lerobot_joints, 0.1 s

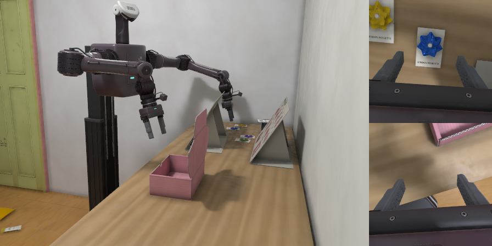R joints 97 73 -102 129 -75 -18 150, 423 -276 151, 31 -3 -95, -9 -100 0, 85. L joints 82 74 -98 74 -60 -1 103, 521 545 76, 25 6 -97, 22 -98 0, 85. Torso joints 742. Base. Camera 1070 -1410 503, -40 89 -23, 91 42 2
{"right_j1.pos": 97.1, "right_j2.pos": 73.1, "right_j3.pos": -102.0, "right_j4.pos": 129.2, "right_j5.pos": -75.4, "right_j6.pos": -17.5, "right_j7.pos": 149.6, "right_grip.pos": 77, "left_j1.pos": 82.3, "left_j2.pos": 73.8, "left_j3.pos": -98.0, "left_j4.pos": 73.5, "left_j5.pos": -59.7, "left_j6.pos": -1.1, "left_j7.pos": 103.0, "left_grip.pos": 77, "t1.pos": 742.0, "forward.pos": 0.0, "left.pos": 0.0, "turn_left.pos": 0.0}

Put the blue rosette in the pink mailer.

{"right_j1.pos": 97.1, "right_j2.pos": 73.1, "right_j3.pos": -102.0, "right_j4.pos": 129.2, "right_j5.pos": -75.4, "right_j6.pos": -17.5, "right_j7.pos": 149.6, "right_grip.pos": 77, "left_j1.pos": 78.5, "left_j2.pos": 69.6, "left_j3.pos": -98.6, "left_j4.pos": 67.7, "left_j5.pos": -55.6, "left_j6.pos": 0.4, "left_j7.pos": 102.2, "left_grip.pos": 77, "t1.pos": 742.0, "forward.pos": 0.0, "left.pos": -0.1, "turn_left.pos": 0.0}
